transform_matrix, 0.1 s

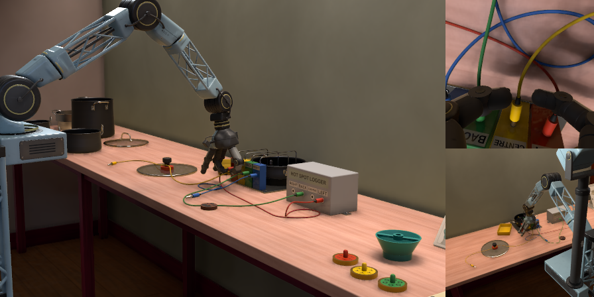R 848 -84 53, 11 -11 -99, -1 99 -12, 24, tips 0 -22 157, 30 125 157, 0 25 162, -30 122 159. Camera -659 -1929 559, 61 77 -17, 78 -62 0
matrix: -0.994 -0.008 0.112 0.848 -0.021 0.993 -0.115 -0.084 -0.111 -0.116 -0.987 0.053; gripper: 0.024; thumb: 0.000 -0.022 0.157; index: 0.030 0.125 0.157; middle: 0.000 0.025 0.162; ring: -0.030 0.122 0.159

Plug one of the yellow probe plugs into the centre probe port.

matrix: -0.994 -0.010 0.111 0.848 -0.023 0.993 -0.119 -0.084 -0.109 -0.120 -0.987 0.052; gripper: 0.021; thumb: 0.000 -0.022 0.158; index: 0.030 0.124 0.157; middle: 0.000 0.023 0.162; ring: -0.030 0.126 0.156
